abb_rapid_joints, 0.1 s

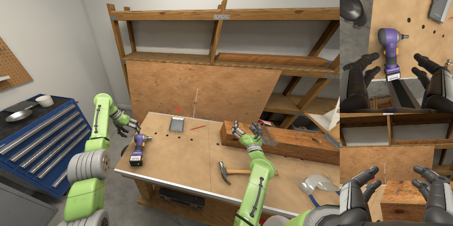R joints 39 -28 53 85 67 -37 48, 578 -460 235, 97 -22 3, -22 -97 0, 76, tips 19 -46 147, 18 45 146, -18 45 146, -18 -45 146. L joints 10 28 67 13 74 -137 136, 630 205 162, 5 -36 -93, -5 -93 36, 75, tips 18 46 147, 18 -45 147, -18 -46 147, -18 46 147. Torso joints 751. Base. Camera 120 -5 710, 78 -4 -62, -5 -100 0
T_ROB_R: MoveAbsJ [39.4,-27.6,53.3,85.3,66.7,-37.1,47.6], vmax, fine, tool0;
T_ROB_R: g_MoveTo 75.5;
T_ROB_R: Set_thumb [18.8,-46.3,146.9];
T_ROB_R: Set_index [18.4,45.3,146.1];
T_ROB_R: Set_middle [-18.4,45.5,146.0];
T_ROB_R: Set_ring [-18.4,-45.3,146.2];
T_ROB_L: MoveAbsJ [10.5,27.7,67.3,12.6,74.3,-137.1,135.9], vmax, fine, tool0;
T_ROB_L: g_MoveTo 75.4;
T_ROB_L: Set_thumb [18.4,46.0,146.6];
T_ROB_L: Set_index [18.4,-45.4,146.6];
T_ROB_L: Set_middle [-18.4,-45.9,146.6];
T_ROB_L: Set_ring [-18.4,45.8,146.7];
Set_torso [751.3];
Set_base [0.0,0.0,0.0];

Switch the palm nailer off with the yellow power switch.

Stop;
